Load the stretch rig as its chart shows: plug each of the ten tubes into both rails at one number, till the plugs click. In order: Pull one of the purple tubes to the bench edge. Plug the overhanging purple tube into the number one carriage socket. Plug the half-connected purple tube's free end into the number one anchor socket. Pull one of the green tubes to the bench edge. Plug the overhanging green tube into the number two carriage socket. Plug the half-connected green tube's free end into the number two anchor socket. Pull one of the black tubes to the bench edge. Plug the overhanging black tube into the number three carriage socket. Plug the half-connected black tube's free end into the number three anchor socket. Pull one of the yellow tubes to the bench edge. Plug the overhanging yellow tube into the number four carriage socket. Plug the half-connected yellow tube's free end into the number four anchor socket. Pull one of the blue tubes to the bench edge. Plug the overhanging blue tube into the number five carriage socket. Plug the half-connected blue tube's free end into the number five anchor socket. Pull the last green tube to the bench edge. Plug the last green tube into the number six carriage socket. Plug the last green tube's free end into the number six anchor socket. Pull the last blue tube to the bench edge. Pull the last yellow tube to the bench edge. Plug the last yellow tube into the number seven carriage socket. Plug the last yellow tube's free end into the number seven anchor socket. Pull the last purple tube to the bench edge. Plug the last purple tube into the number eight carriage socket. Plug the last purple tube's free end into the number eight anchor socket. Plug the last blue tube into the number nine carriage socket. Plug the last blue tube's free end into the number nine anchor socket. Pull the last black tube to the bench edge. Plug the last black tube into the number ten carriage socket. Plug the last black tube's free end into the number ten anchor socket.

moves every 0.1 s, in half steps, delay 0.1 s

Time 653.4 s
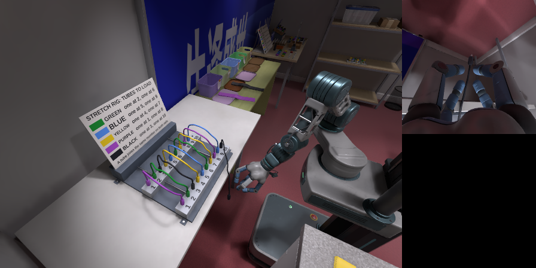C541 R553698379444583495447460426034t500474658i526500658m500526657r473500657e610573391

R461540469502532506500e471556426
R474526480500522504500e479538452
R488512490e488518476
hold
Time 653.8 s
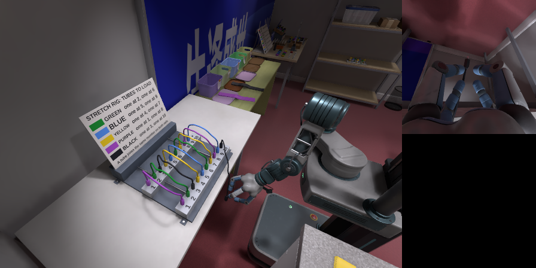C541 R546705373442581507434458438034t500474658i526500658m500526657r473500657e602585375

R500500500
hold
hold
R500504502502500506500
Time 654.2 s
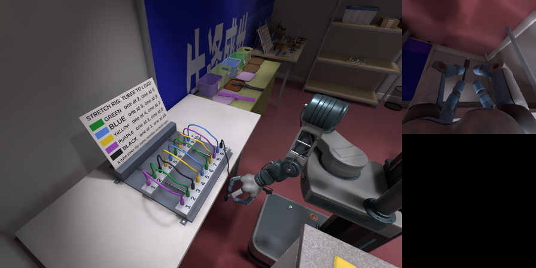C541 R546705373442581507434458437034t500474658i526500658m500526657r473500657e602585375

R498510506502500512500e502524478
R496514508502500520500e505542464
R494516508502500522500e509548466
R498510504502500514500
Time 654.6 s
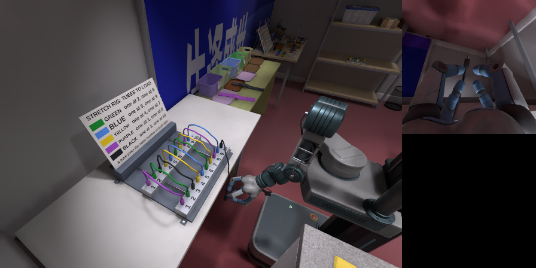C541 R545707374434575508438453437034t500474658i526500658m500526657r473500657e603589371

hold
R500498500500500502500
hold
hold
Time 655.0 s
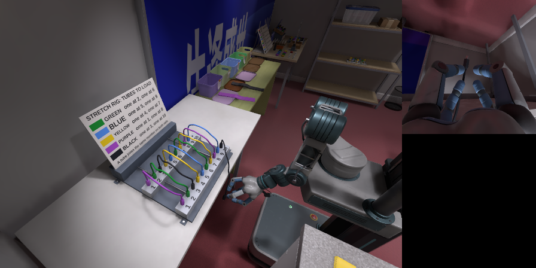C541 R545708375431572509441451437034t500474658i526500658m500526657r473500657e604594368

hold
hold
R502498498500506498500
R502496498500510498500e502494492
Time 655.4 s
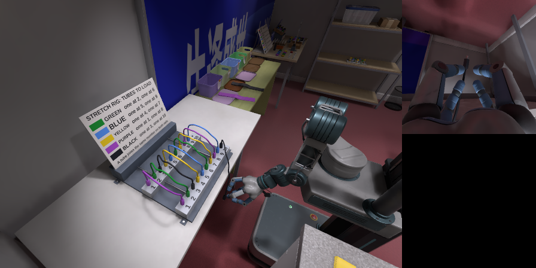C541 R545708375431572510439451437034t500474658i526500658m500526657r473500657e604594368

R504496498500512498500
R504496500500512498500e496492484
R504496498500514498500
R502496498500514498500
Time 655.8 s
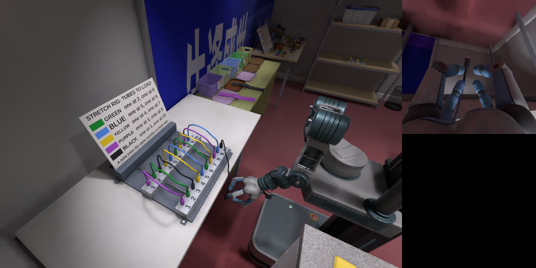C541 R546707375433573515434452442034t500474658i526500658m500526657r473500657e604593366

R502496498500514498500e498492490
R504494500500512498500
R504496498500512498500e498494488
R504496498500514498500e494496484
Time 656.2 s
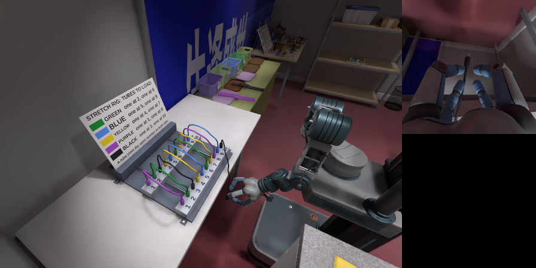C541 R547706374436574521428452450034t500474658i526500658m500526657r473500657e604591363

R502496498500514500500
R502496498500512500500e498496488
R504496500500508500500
hold
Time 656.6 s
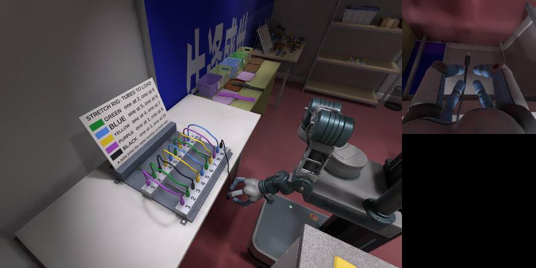C541 R547705374439574526424453456034t500474658i526500658m500526657r473500657e604590360

R498500500
hold
hold
hold
hold
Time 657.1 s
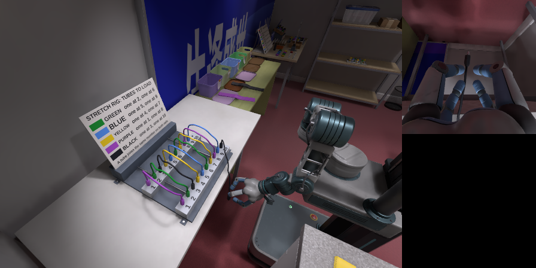C541 R547705374439574527423453456034t500474658i526500658m500526657r473500657e603590360

R502502502500496500500
R502504506500490500500
R502506510500480498500e484500494
R500510514500474498500
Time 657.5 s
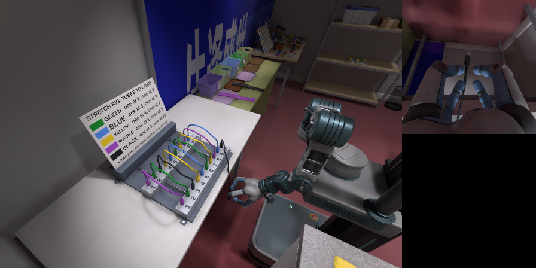C541 R547706375437575522427453451034t500474658i526500658m500526657r473500657e602590360

R498512512500472500500
R500514516500472502500
R494518512500480502500
R486524508500488500500
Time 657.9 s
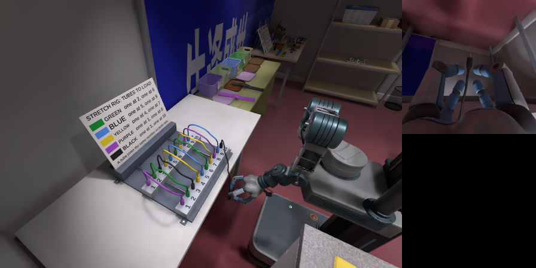C541 R547709377434574511436453439034t500474658i526500658m500526657r473500657e600592361

R478526504
R478526504
R484516502
hold
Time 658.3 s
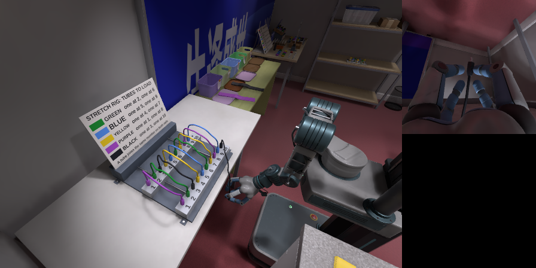C541 R543714378434574509438453437034t500474658i526500658m500526657r473500657e595598362

hold
hold
Rt500506500i495500500m500495500r505500500
hold
Rt500506500i495500500m500495500r505500500
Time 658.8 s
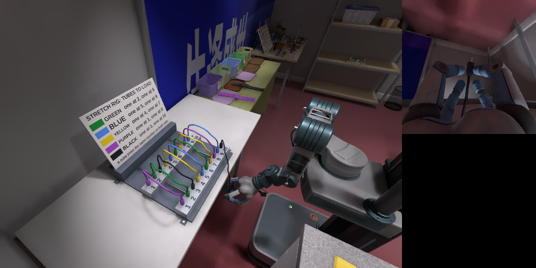C541 R543714378434574509438453437029t500476658i524500658m500524658r475500657e594598362

Rt500506500i495500500m500495500r505500500
Rt500506500i495500500m500495500r505500500
Rt500506500i495500500m500495500r505500500
Rt500501500i500500499m500495500r505500500
